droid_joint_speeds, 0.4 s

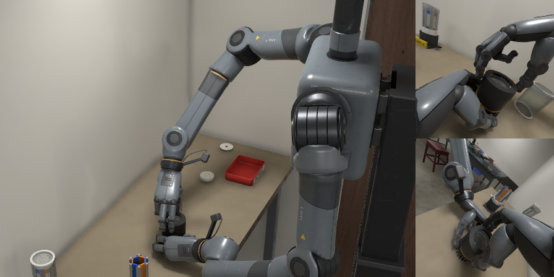R joints 68 42 -109 82 -40 23 96, 454 -4 93, -1 0 -100, -4 100 0, 71, tips 17 3 124, 28 91 125, 6 91 124, -13 40 67. L joints -10 17 -33 76 -138 -8 -139, 447 2 23, 38 -77 -51, -90 -44 0, 61, tips 16 -7 124, 27 -84 124, 6 -84 125, -14 -43 56. Torso joints 820. Camera 0 1388 1198, 22 -84 -50, -96 -26 3

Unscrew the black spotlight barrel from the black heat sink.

[0.74, -0.37, -1.10, 0.77, 1.16, -2.11, 1.33, 0.26, 0.000, 0.000, 0.000, 0.000, 0.000, 0.000, 0.000, 0.000, 0.000, 0.000, 0.000, 0.000, 0.02, 0.00, -0.02, -0.05, 0.00, -0.03, 0.02, 0.52, 0.000, 0.000, 0.000, 0.000, 0.000, 0.000, 0.000, 0.000, 0.000, 0.000, 0.000, 0.000, 0.010]
